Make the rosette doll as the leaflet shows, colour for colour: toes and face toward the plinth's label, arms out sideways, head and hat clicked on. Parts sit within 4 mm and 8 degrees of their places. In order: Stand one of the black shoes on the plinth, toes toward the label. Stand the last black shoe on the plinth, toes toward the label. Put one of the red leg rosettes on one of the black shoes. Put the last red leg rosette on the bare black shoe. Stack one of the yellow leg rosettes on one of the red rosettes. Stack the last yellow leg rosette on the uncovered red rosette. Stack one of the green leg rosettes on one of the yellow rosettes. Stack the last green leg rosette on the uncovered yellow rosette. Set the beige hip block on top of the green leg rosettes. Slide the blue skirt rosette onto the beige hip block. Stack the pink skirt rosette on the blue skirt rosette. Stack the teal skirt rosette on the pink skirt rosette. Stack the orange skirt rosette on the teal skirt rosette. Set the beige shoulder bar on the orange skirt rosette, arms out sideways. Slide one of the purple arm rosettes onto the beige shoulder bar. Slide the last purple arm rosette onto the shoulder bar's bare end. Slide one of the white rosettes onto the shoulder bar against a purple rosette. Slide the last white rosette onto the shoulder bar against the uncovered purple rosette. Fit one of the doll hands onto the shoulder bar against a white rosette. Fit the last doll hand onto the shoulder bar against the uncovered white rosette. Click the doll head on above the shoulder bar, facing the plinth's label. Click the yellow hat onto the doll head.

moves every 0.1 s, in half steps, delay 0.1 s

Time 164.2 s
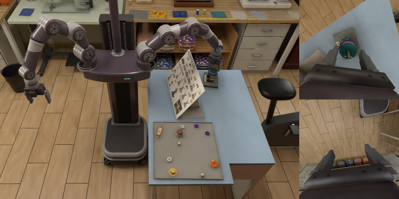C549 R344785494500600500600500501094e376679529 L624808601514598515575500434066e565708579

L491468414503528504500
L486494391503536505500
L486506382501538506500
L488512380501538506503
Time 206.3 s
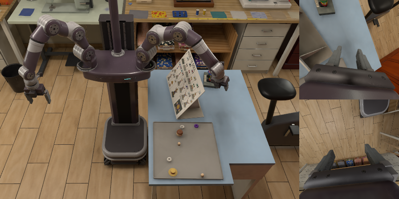C549 R344785494500600500600500501094e376679529 L615779515538588527581482444050e544691529

L444550428515506501500
L435570452516506501500
L430584476516504501500
L431588490515504501500
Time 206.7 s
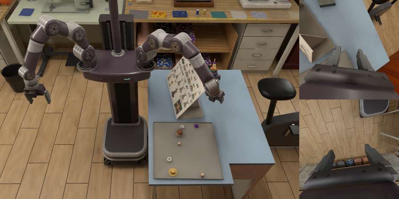C549 R344785493500600500600500501094e376679529 L603791501538585536579491439050e542700517

L432594496515504501503
L438596494513504501500
L445600491510502500500
L456602487508502500500
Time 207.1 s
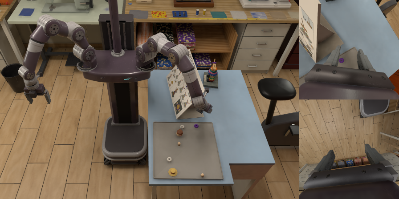C549 R344785494500600500600500501094e376679530 L590810499539581544577497437053e539713507

L467596486506502501500
L481580486
L489560488
L494540493
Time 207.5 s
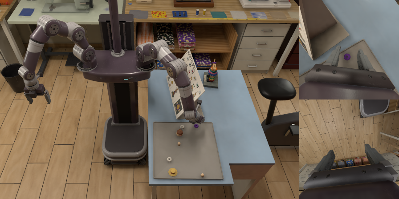C549 R344785494500600500600500501094e376679530 L584830495539579547577500436053e539728501

L497520496
hold
L500500500
hold
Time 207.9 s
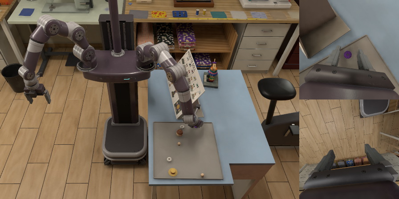C549 R344785494500600500600500501094e376679530 L583833494539579547577500436053e539731500

hold
hold
hold
L501498504
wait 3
L500502502496500503497
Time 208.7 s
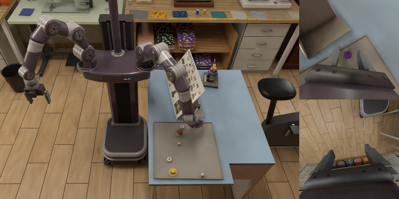C549 R344785494500600500600500501094e376679530 L583833495539579547577500436053e539731500

L500506502493500506491
L500512502489498508500
L500518502486498511500
L498524502488500511500
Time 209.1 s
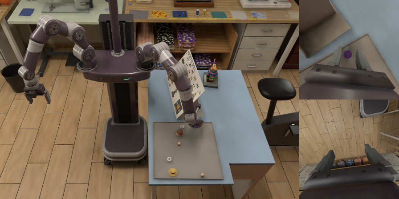C549 R344785494500600500600500501094e376679530 L584837495534585540577499437044e541730502

L498526502491500508500
L498520500
L500512500498500500497
L500504500500500500497
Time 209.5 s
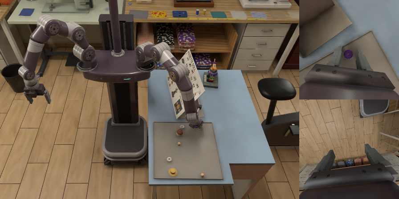C549 R344785494500600500600500501094e376679530 L584840494532587538577500437042e543732503

L498500502500500500481
hold
hold
hold
L500496502500500500491
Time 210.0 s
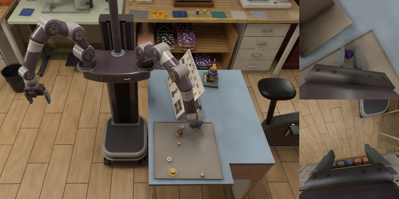C549 R344785494500600500600500501094e376679530 L583841495531587538577500437028e543733502

L500486502
L502472500498498498500
L516452489495494495500
L536436476490486490500
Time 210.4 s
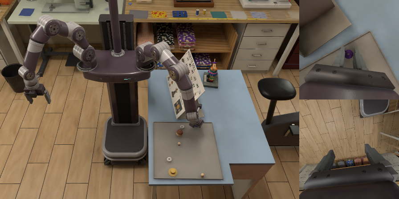C549 R344785494500600500600500501094e376679530 L585836494532587537578498438028e542728503

L557430460482478483500
L571436449477474478500
L580442441475472477500
L583444438470470475500
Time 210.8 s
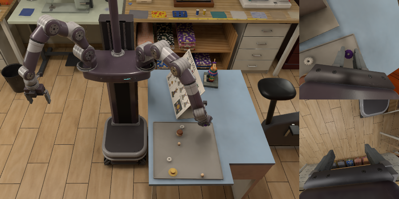C549 R344785494500600500600500501094e376679530 L601821482539587530587476458028e545724504

L584442444468464476500
L584440452467460476500
L576438470463452477500
L566436493459442480500
